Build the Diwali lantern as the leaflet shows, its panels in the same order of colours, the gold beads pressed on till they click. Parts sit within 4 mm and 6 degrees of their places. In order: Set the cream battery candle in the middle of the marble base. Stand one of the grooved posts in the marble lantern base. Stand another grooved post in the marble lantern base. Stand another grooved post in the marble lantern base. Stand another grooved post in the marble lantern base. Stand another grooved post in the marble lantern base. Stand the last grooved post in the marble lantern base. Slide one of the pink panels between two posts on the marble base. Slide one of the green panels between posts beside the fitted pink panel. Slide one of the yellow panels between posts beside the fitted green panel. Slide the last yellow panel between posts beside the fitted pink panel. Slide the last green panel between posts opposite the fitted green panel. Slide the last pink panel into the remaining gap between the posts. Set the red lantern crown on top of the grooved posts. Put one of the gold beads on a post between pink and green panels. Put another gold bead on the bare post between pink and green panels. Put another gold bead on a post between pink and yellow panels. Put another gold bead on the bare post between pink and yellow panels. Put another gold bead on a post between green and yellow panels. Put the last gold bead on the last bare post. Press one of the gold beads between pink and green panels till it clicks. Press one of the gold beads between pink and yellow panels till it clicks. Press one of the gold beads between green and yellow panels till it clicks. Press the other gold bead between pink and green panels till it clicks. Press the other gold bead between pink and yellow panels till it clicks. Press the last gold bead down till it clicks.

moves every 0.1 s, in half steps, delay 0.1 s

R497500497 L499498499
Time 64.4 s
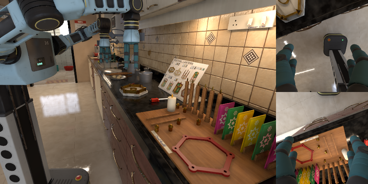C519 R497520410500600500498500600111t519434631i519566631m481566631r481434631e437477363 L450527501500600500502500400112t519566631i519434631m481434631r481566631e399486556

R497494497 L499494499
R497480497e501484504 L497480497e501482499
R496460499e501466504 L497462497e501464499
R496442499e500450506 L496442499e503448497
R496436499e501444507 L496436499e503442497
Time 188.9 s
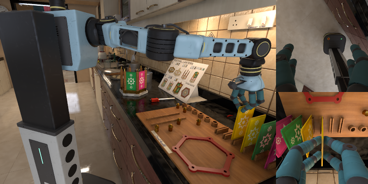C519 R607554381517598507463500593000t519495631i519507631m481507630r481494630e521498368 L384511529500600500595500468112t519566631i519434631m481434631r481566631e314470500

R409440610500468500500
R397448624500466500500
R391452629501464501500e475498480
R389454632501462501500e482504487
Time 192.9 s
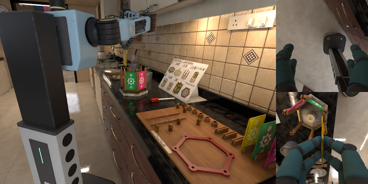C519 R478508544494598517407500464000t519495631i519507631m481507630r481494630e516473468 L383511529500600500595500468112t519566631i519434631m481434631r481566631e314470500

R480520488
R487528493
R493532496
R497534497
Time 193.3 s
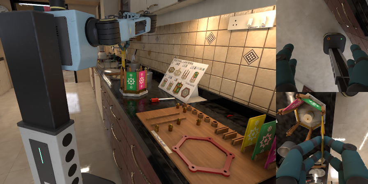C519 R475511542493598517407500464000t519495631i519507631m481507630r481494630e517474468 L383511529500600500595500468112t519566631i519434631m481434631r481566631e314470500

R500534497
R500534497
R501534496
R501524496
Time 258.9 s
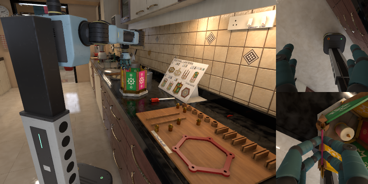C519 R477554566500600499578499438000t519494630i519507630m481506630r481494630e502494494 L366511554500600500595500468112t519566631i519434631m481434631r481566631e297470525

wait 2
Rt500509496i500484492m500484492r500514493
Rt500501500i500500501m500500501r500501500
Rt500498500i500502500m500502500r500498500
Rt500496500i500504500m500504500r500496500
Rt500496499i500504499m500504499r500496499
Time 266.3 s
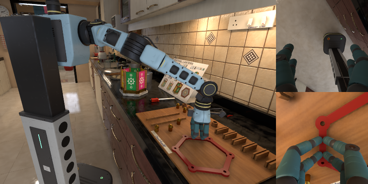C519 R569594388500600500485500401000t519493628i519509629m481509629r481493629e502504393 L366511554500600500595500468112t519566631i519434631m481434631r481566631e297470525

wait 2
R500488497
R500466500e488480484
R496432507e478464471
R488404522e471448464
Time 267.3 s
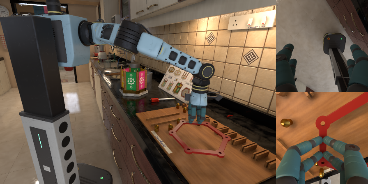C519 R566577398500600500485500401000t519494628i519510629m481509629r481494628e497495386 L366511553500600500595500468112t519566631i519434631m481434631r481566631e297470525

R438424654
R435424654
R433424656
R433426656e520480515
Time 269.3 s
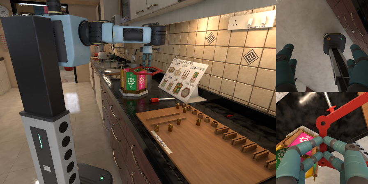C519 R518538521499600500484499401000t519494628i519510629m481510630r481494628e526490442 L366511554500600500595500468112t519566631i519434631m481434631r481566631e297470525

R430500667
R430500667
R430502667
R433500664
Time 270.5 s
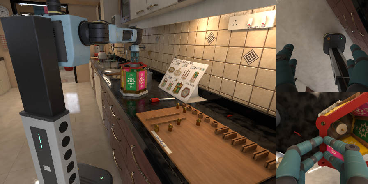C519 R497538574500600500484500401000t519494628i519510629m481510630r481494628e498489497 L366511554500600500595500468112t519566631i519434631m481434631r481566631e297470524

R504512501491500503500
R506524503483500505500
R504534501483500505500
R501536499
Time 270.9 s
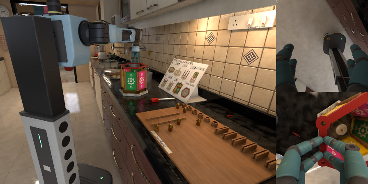C519 R498540575498600495484495401000t519494628i519510629m481510630r481494628e495489499 L366511554500600500595500468112t519566631i519434631m481434631r481566631e297470525

R500538494
R500536494
R500528494
hold
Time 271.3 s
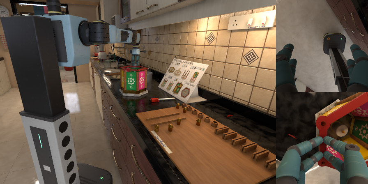C519 R498546575497600492484492402000t519494628i519510629m481510630r481494628e490491503 L366511554500600500595500468112t519566631i519434631m481434631r481566631e297470524

hold
hold
R500500494
hold
hold
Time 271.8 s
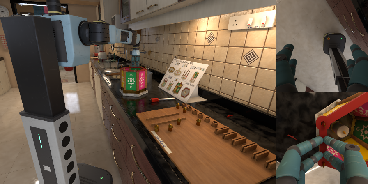C519 R498548575498600492484492402000t519494628i519510629m481510630r481494628e489492503 L366511554500600500595500468112t519566631i519434631m481434631r481566631e297470524

hold
R500496494t500519488i500467476m500467475r500530477
R500494494t500507496i500482490m500481489r500515491
Rt500491502i500502500m500502499r500494501
R499490496t500486504i500510502m500510502r500486503
R499472496t500484504i500513502m500513502r500484503
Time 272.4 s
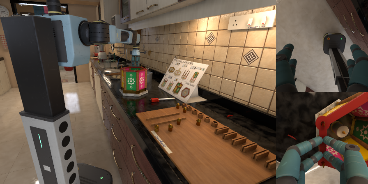C519 R498547575498600492484492402000t519493628i519509629m481509629r481493628e490492502 L366511554500600500595500468112t519566631i519434631m481434631r481566631e297470525

R502452493500498500500t500491502i500511502r500488502
R515438469500494500500t500493500i500509501m500509501r500491501
R534438440501488501500
R557456401503482500500
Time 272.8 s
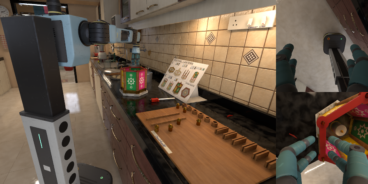C519 R498543575498600492484492402026t519478631i519521631m481521631r481479631e491489502 L366511554500600500595500468112t519566631i519434631m481434631r481566631e297470524

R575478370503476500500
R586500350501474501500
R589516342501472501500
R588532343501470501500
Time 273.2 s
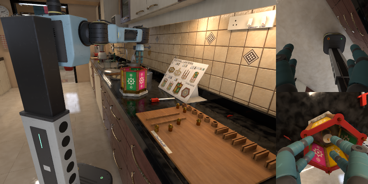C519 R508537558499600494495494400033t519475631i519525631m481525631r481475631e511489485 L366511554500600500595500468112t519566631i519434631m481434631r481566631e297470524

R585546346501470501500
R585556349501470501500
R585564352501470501500
R583568353501470501500
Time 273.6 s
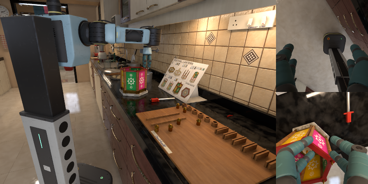C519 R521543535499600496511496401034t519475631i519525631m481525631r481475631e523492461 L366511554500600500595500468112t519566631i519434631m481434631r481566631e297470525

R583568353501470501500
R582568354503470500500
R582568354501470499500
R581568356501470499500
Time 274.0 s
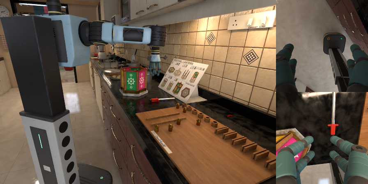C519 R535553513499600497527497404034t519475631i519525631m481525631r481475631e526492439 L366511554500600500595500468112t519566631i519434631m481434631r481566631e297470525

R581568356501470499500
R581566356503470500500
R583566356503470500500e477482422
R583566356504470499500e477488433
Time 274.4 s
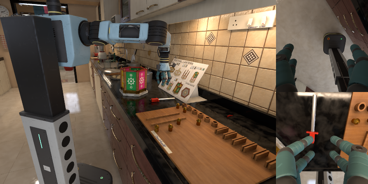C519 R546563494500600498540498408034t519475631i519525631m481525631r481475631e523489422 L366511554500600500595500468112t519566631i519434631m481434631r481566631e297470525

R580568361504470499500
R566572384501476499500
R547574413501482499500
R528556448
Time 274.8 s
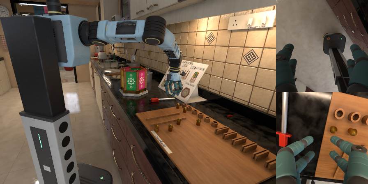C519 R560575470500600500555501417034t519475631i519525631m481525631r481475631e520487414 L366511554500600500595500468112t519566631i519434631m481434631r481566631e297470525

R513532473
hold
hold
hold
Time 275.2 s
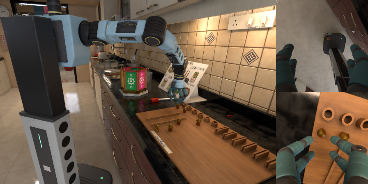C519 R564582464500600501559501419034t519475631i519525631m481525631r481475631e520488414 L367511554500600500595500468112t519566631i519434631m481434631r481566631e297470525

hold
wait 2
R496498501
hold
hold
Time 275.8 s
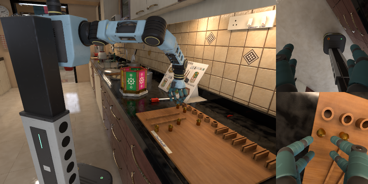C519 R564582464500600501559500419034t519475631i519525631m481525631r481475631e520488414 L367511554500600500595500468112t519566631i519434631m481434631r481566631e297470525

hold
R497498500
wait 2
R497524500
R499548501500498500500
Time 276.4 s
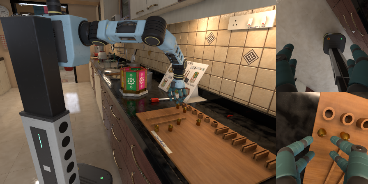C519 R563582464500600501559500419034t519475631i519525631m481525631r481475631e520488414 L367511554500600500595500468112t519566631i519434631m481434631r481566631e297470525

R500562500
R500558500
R500542500
hold
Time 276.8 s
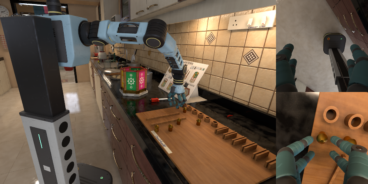C519 R563591465500600500560500420034t519475631i519525631m481525631r481475631e522490419 L367511554500600500595500468112t519566631i519434631m481434631r481566631e297470525

hold
Rt500505500i500495500m500494500r500506500
hold
Rt500505500i500494500m500494500r500506500
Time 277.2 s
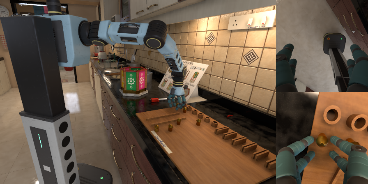C519 R563593465500600500560500420029t519477631i519523631m481522631r481478631e522491420 L366511554500600500595500468112t519566631i519434631m481434631r481566631e297470525

Rt500505500i500494500m500494500r500506500
Rt500505500i500494500m500494500r500506500
Rt500505500i500494500m500494500r500506500
Rt500505500i500494500m500494500r500506500
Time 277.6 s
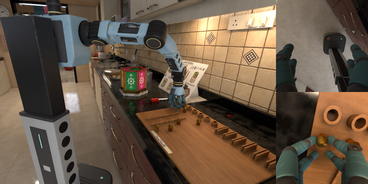C519 R563593465500600500560500420016t519483631i519516631m481515631r481485631e522491420 L367511554500600500595500468112t519566631i519434631m481434631r481566631e297470525

Rt499500500i500499500m500494500r500506500
Rm500494500r500506500
Rm500494500r500506500
Rt500502499i500497499m500498499r500502499
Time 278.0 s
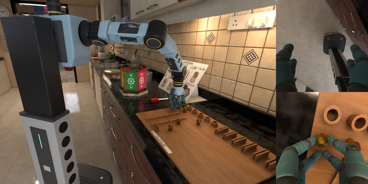C519 R563593465500600500560500420016t518483631i519516632m481509631r481491631e522491420 L366511554500600500595500468112t519566631i519434631m481434631r481566631e297470525

Rt501506498i500491497m500494497r500506497
Rt501510497i500485494m500489494r500511494
Rt500512496i500482492m500485492r500514492
Rm500486493
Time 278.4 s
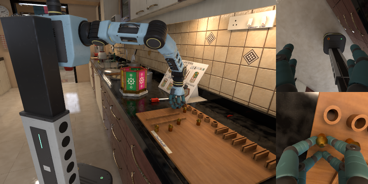C519 R563593465500600500560500420012t519485631i519514631m481506630r481494630e522491420 L367511554500600500595500468112t519566631i519434631m481434631r481566631e297470525

Ri500482492r500513493
hold
hold
R497478497
R496454499
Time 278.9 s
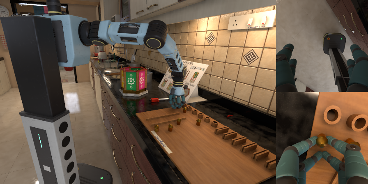C519 R563593465500600500560500420012t518486631i519514631m481506630r481495630e522491420 L367511554500600500595500468112t519566631i519434631m481434631r481566631e297470525

R496418501
R490392507
R471378533
R448376561
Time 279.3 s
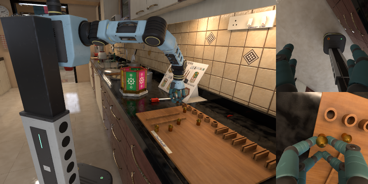C519 R563581465500600501560500420012t518486631i519514631m481506630r481495630e520488415 L367511554500600500595500468112t519566631i519434631m481434631r481566631e297470525

R428384589
R415394607
R409402616
R404404620
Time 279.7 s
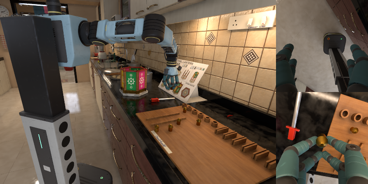C519 R552564479501600501560500420012t518486631i519514631m481506630r481495630e519486413 L366511554500600500595500468112t519566631i519434631m481434631r481566631e297470525

R403408621
R400412621
R399418625
R397424627
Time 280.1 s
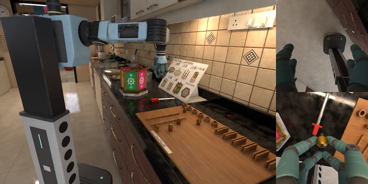C519 R538550498501600500560500420012t518486631i519514631m481506630r481495630e522488421 L366511554500600500595500468112t519566631i519434631m481434631r481566631e297470525

R396434631e519514626 Le500500500
R394442632
R393452634
R391462635
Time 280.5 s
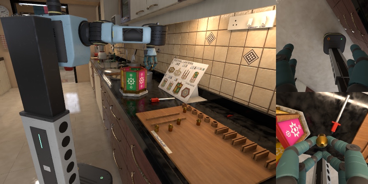C519 R523540518500600500560500420012t518486631i519514631m481506630r481495630e526491439 L366511554500600500595500468112t519566631i519434631m481434631r481566631e297470525

R390474637
R388484638
R388494638
R387502639
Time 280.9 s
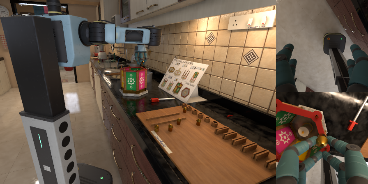C519 R506536540500600500560500420012t518486631i519514631m481506630r481495630e523491462 L366511554500600500595500468112t519566631i519434631m481434631r481566631e297470525

R388508638
R390510637
R399510623
R415508602
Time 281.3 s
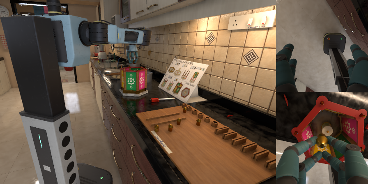C519 R489537561500600499560499420012t518486631i519514631m481506630r481495630e511491485 L366511554500600500595500468112t519566631i519434631m481434631r481566631e297470525

R442506567
hold
hold
hold
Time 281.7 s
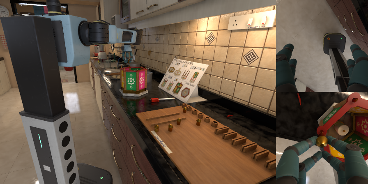C519 R480538572500600500560500420012t518486631i519514631m481506630r481495630e498491497 L366511554500600500595500468112t519566631i519434631m481434631r481566631e297470524

R501500499
hold
hold
R503514500
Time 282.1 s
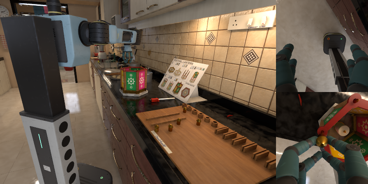C519 R480538573500600500560500420012t518486631i519514631m481506630r481495630e497491498 L366511554500600500595500468112t519566631i519434631m481434631r481566631e297470524

R508528500500502500500
R508538500
R507540499
R503530497
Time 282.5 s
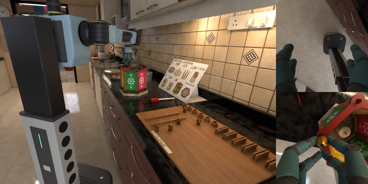C519 R481542573500600500559500419012t518486631i519514631m481506630r481495630e497492498 L366511554500600500595500468112t519566631i519434631m481434631r481566631e297470524

hold
hold
hold
R500486497501500499500
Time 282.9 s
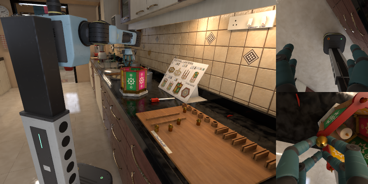C519 R481545573500600500559500419012t518486631i519514631m481506630r481495630e497494498 L366511554500600500595500468112t519566631i519434631m481434631r481566631e297470524

R501474499506500494500
R501472499513500485500
R501478496519500473500
R500484494525500468500
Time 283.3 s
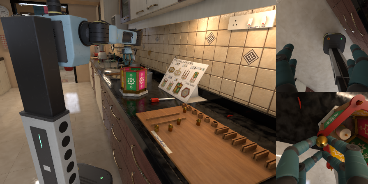C519 R481542574505600504559500419012t518486631i519514631m481506630r481495630e498493497 L366511554500600500595500468112t519566631i519434631m481434631r481566631e297470525

R499490493525500468500
R499494496519500476500
hold
hold
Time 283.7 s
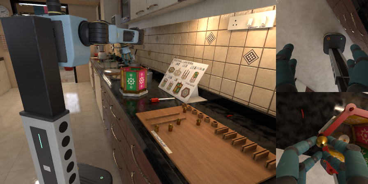C519 R482541573520597515559501419012t518486631i519514631m481506630r481495630e501491495 L366511554500600500595500468112t519566631i519434631m481434631r481566631e297470524

hold
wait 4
R503498494
R504500493
hold
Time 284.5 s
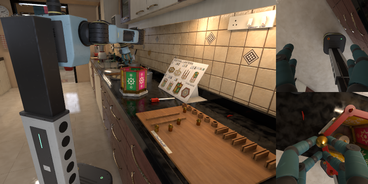C519 R482541573522596516559501419012t518486631i519514631m481506630r481495630e502491494 L366511554500600500595500468112t519566631i519434631m481434631r481566631e297470524

hold
hold
R500498497
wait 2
R499506499
R497516497500498497500
